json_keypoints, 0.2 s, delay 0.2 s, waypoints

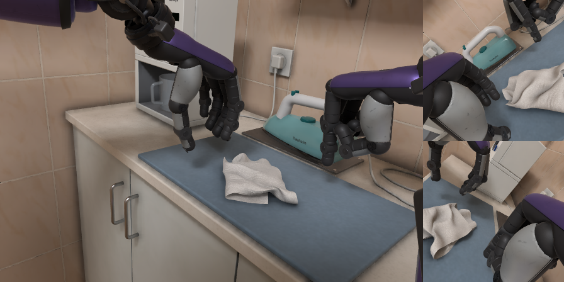R 843 -464 928, 20 16 -97, 83 49 25, 0, tips 37 77 141, 30 82 217, 11 76 130, -17 70 116, -39 68 105. L 885 -206 935, 7 -8 -99, -68 73 -10, 67, tips 26 -35 218, 37 -128 219, 7 -128 219, -22 -129 213, -48 -132 191. Camera 169 -256 1204, 93 5 -37, 8 -99 7
{"right": {"points": [819.0, -483.2, 1044.1, 834.5, -469.1, 925.5, 851.2, -459.2, 930.5], "thumb": [36.6, 76.9, 140.5], "index": [30.4, 81.8, 217.3], "middle": [10.9, 76.3, 129.8], "ring": [-17.5, 70.2, 115.9], "little": [-39.0, 67.6, 104.6]}, "left": {"points": [876.9, -196.8, 1054.0, 855.9, -174.5, 930.1, 914.7, -237.5, 939.1], "thumb": [25.9, -35.1, 217.7], "index": [37.3, -127.9, 219.0], "middle": [6.9, -128.0, 219.1], "ring": [-21.9, -129.2, 212.8], "little": [-48.1, -132.3, 191.3]}}

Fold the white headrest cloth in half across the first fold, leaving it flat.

{"right": {"points": [818.0, -482.5, 1043.6, 833.6, -468.4, 925.0, 850.3, -458.6, 930.0], "thumb": [37.2, 77.0, 140.3], "index": [29.6, 83.4, 217.8], "middle": [10.9, 76.4, 129.8], "ring": [-17.4, 70.2, 116.4], "little": [-39.3, 67.5, 104.4]}, "left": {"points": [880.4, -220.4, 1053.1, 847.9, -185.1, 927.7, 929.1, -272.9, 939.5], "thumb": [25.8, -18.5, 217.7], "index": [37.1, -144.9, 219.0], "middle": [6.9, -145.1, 219.1], "ring": [-21.9, -146.2, 212.8], "little": [-48.1, -149.4, 191.4]}}
